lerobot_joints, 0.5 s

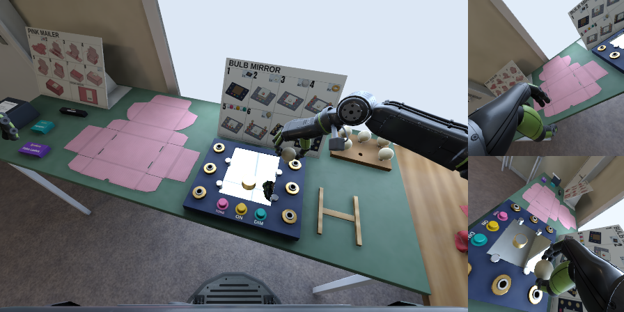R joints 73 55 -80 101 94 -53 -24, 479 -168 139, 0 0 -100, 42 91 0, 38, tips 15 21 124, 23 73 126, 6 74 125, -10 43 56, -22 41 51. L joints 86 105 -68 110 101 -69 -5, 361 484 310, 1 -1 -100, -98 19 -1, 45, tips 15 -16 125, 24 -77 125, 6 -77 125, -10 -40 66, -22 -39 59. Torso joints 428. Base. Head 0 52. Camera 97 1 610, 62 0 -78, 0 -100 0
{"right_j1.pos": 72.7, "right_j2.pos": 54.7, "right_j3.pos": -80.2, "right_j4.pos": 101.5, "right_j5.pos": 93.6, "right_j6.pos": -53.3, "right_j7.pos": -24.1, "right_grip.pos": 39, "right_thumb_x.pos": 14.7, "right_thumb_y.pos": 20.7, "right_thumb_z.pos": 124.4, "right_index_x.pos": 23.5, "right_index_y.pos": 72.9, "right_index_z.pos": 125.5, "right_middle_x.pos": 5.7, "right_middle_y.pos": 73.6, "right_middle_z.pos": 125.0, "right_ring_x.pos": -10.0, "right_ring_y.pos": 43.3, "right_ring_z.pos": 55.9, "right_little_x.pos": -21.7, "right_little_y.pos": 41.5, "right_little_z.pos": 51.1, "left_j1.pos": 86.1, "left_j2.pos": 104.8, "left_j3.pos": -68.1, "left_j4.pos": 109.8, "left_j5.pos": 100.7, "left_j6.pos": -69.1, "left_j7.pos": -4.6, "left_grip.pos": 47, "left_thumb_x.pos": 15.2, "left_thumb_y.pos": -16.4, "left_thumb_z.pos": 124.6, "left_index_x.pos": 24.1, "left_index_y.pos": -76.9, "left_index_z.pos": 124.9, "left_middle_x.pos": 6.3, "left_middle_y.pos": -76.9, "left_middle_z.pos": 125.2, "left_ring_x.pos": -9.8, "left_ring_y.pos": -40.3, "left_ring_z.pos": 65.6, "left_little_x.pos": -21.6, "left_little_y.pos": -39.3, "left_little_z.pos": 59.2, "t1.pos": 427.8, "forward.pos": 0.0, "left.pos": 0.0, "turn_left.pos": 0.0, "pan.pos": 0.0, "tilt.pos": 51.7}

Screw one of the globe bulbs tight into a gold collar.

{"right_j1.pos": 75.4, "right_j2.pos": 35.7, "right_j3.pos": -83.3, "right_j4.pos": 101.2, "right_j5.pos": 92.8, "right_j6.pos": -56.4, "right_j7.pos": -24.9, "right_grip.pos": 24, "right_thumb_x.pos": 16.1, "right_thumb_y.pos": 35.8, "right_thumb_z.pos": 121.5, "right_index_x.pos": 22.7, "right_index_y.pos": 65.4, "right_index_z.pos": 124.3, "right_middle_x.pos": 5.6, "right_middle_y.pos": 65.7, "right_middle_z.pos": 122.9, "right_ring_x.pos": -10.1, "right_ring_y.pos": 43.5, "right_ring_z.pos": 55.6, "right_little_x.pos": -21.0, "right_little_y.pos": 40.7, "right_little_z.pos": 52.0, "left_j1.pos": 86.1, "left_j2.pos": 104.8, "left_j3.pos": -68.1, "left_j4.pos": 109.8, "left_j5.pos": 100.8, "left_j6.pos": -69.1, "left_j7.pos": -4.6, "left_grip.pos": 47, "left_thumb_x.pos": 15.5, "left_thumb_y.pos": -16.7, "left_thumb_z.pos": 124.4, "left_index_x.pos": 24.1, "left_index_y.pos": -76.9, "left_index_z.pos": 124.9, "left_middle_x.pos": 6.3, "left_middle_y.pos": -76.4, "left_middle_z.pos": 125.1, "left_ring_x.pos": -9.8, "left_ring_y.pos": -40.8, "left_ring_z.pos": 65.1, "left_little_x.pos": -21.4, "left_little_y.pos": -39.3, "left_little_z.pos": 58.9, "t1.pos": 428.0, "forward.pos": 0.0, "left.pos": 0.2, "turn_left.pos": 0.0, "pan.pos": 0.0, "tilt.pos": 51.6}
